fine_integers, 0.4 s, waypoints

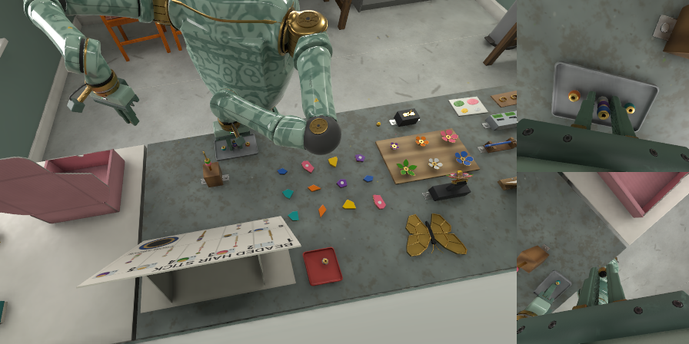R 470 -141 208, -1 0 -100, 5 -100 0, 13. L 328 97 17, 0 0 -100, 58 -82 0, 25. Base. Camera 749 422 756, -42 -24 -87, -42 91 -5
47047,-14115,20777,-31405,-725,95,1299,32771,9694,1741,-29918,-9509,-15,2457,0,0,0

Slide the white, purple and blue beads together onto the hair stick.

47058,-14109,20768,-31405,-726,98,734,32802,9629,2604,-29917,-9507,-19,857,3,6,1
